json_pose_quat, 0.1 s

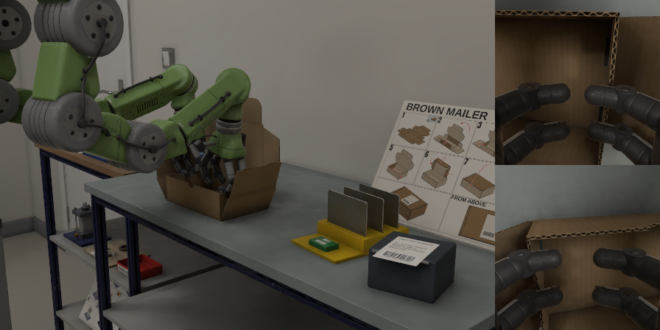R 476 -70 66, 0 19 -98, -1 98 19, 24, tips 19 -19 130, 18 20 130, -18 20 131, -18 -21 131. L 514 93 59, 2 -20 -98, 0 98 -20, 10, tips 18 13 129, 18 -14 130, -18 -14 130, -18 16 131. Base. Camera -387 -1193 462, 63 74 -23, 76 -64 -1
{"right": {"position": [0.476, -0.070, 0.066], "rotation": [0.003, -0.004, 0.995, 0.097], "gripper": 0.024, "thumb": [0.019, -0.019, 0.130], "index": [0.018, 0.020, 0.130], "middle": [-0.018, 0.020, 0.131], "ring": [-0.018, -0.021, 0.131]}, "left": {"position": [0.514, 0.093, 0.059], "rotation": [0.011, -0.002, 0.995, -0.100], "gripper": 0.010, "thumb": [0.018, 0.013, 0.129], "index": [0.018, -0.014, 0.130], "middle": [-0.018, -0.014, 0.130], "ring": [-0.018, 0.016, 0.131]}, "base": [0.000, 0.000, 0.000]}

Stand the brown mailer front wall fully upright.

{"right": {"position": [0.474, -0.070, 0.057], "rotation": [0.001, -0.003, 0.995, 0.104], "gripper": 0.028, "thumb": [0.019, -0.024, 0.134], "middle": [-0.018, 0.020, 0.130], "ring": [-0.018, -0.020, 0.131]}, "left": {"position": [0.513, 0.092, 0.048], "rotation": [0.001, -0.003, 0.994, -0.105], "gripper": 0.012, "thumb": [0.018, 0.014, 0.131], "ring": [-0.018, 0.023, 0.136]}}
